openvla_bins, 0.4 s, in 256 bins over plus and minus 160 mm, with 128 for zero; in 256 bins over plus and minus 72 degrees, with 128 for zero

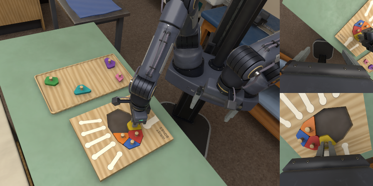R -22 121 874, -16 63 76, -19 -78 60, 13. L 237 62 720, -15 63 76, -93 -36 11, 110. Base. Camera 787, 16 -63 -76

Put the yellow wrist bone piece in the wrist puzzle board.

128 129 129 128 128 128 61 128 128 128 128 128 128 255 128 128 128
